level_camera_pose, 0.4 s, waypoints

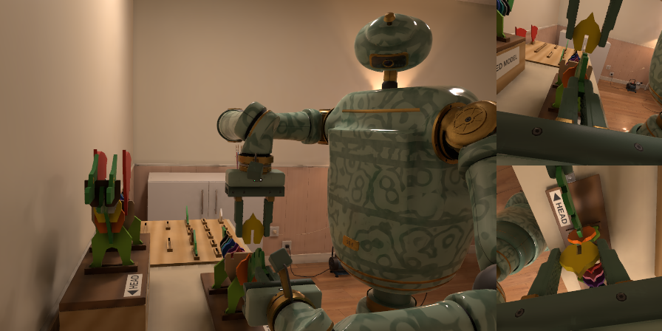R 17 217 710, 0 100 1, -98 0 -20, 45. L 38 268 617, -24 -1 97, 97 0 24, 6. Base. Camera 428, 0 12 99, 100 -4 0
R504554428500600501402500480045 L510567404476499597597500524006 B500500500

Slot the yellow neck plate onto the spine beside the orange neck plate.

R505557425500600500402500478035 L510567404476499597597500524001 B500501500
